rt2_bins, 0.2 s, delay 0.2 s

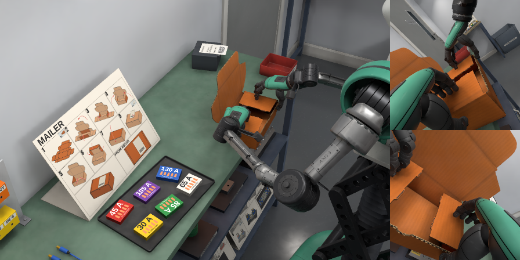R 465 -39 954, 21 -7 -98, 97 14 20, 76, tips 15 2 124, 21 90 125, 3 95 125, -12 92 122, -28 93 108. L 451 145 958, 18 -42 -89, -27 85 -45, 52, tips 15 -13 124, 21 -80 126, 4 -80 125, -13 -80 122, -28 -83 109. Base. Camera -252 1230 2043, 49 -58 -65, -77 -64 -1

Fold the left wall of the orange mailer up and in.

0 128 128 128 128 128 128 94 128 128 129 128 128 128 129 127 129 128 128 128 128 128 128 129 129 121 152 135 125 146 128 128 128 128 127 128 128 128 128 128 128 128 128 128 128 128 128 128
